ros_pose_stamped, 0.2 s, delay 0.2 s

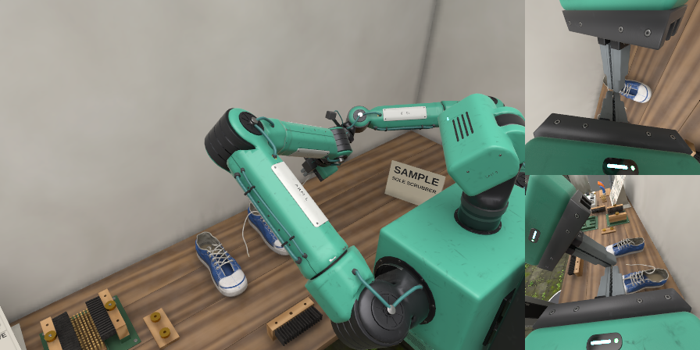R 597 -81 313, 2 86 -52, 100 -2 1, 2. L 592 -51 316, 61 -7 -79, -79 -9 -61, 2. Base. Camera -200 650 1073, 67 -46 -59, -58 -81 -3
right_pose: {position: {x: 0.5968, y: -0.0815, z: 0.3133}, orientation: {x: -0.622, y: -0.610, z: -0.353, w: 0.342}}
right_gripper: {position: 0.0020}
left_pose: {position: {x: 0.5922, y: -0.0514, z: 0.3157}, orientation: {x: -0.691, y: 0.645, z: -0.263, w: 0.193}}
left_gripper: {position: 0.0017}
base: {forward: 0.0000, left: 0.0000, turn_left: 0.000}

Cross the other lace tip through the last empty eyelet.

right_pose: {position: {x: 0.5971, y: -0.0819, z: 0.3133}, orientation: {x: -0.622, y: -0.609, z: -0.353, w: 0.341}}
right_gripper: {position: 0.0000}
left_pose: {position: {x: 0.5923, y: -0.0443, z: 0.3161}, orientation: {x: -0.691, y: 0.645, z: -0.262, w: 0.193}}
left_gripper: {position: 0.0187}
